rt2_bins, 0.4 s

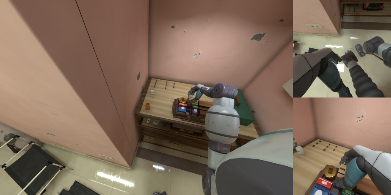R 534 -529 887, 19 29 -94, 83 -55 0, 50, tips 22 23 153, 34 93 155, 9 93 155. L 74 144 673, -78 -5 -63, -63 -3 78, 119, tips 21 14 152, 30 -130 154, 6 -130 154. Base. Camera 169 -28 1476, 62 -24 -75, -36 -93 0

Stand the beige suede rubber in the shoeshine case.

0 128 127 116 128 128 128 180 128 128 128 128 128 128 128 128 128 128 128 128 128 128 128 0 128 128 128 128 128 128 128 128 128 128 128 128
